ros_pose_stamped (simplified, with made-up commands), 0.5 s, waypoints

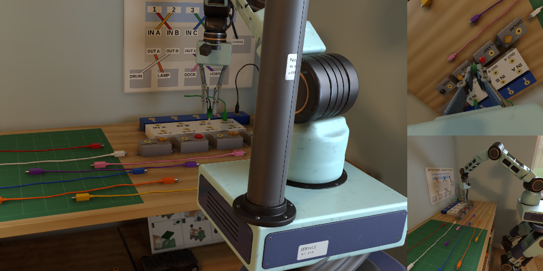R 596 -67 126, -5 3 -100, 42 91 1, 12. Base. Camera -597 453 501, 87 -37 -34, -37 -93 6
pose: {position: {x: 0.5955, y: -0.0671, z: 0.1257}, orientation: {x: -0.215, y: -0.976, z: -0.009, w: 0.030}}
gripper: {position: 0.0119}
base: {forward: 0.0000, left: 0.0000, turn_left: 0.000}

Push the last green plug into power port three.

pose: {position: {x: 0.7012, y: -0.0800, z: 0.0928}, orientation: {x: -0.167, y: -0.952, z: 0.043, w: -0.254}}
gripper: {position: 0.0002}
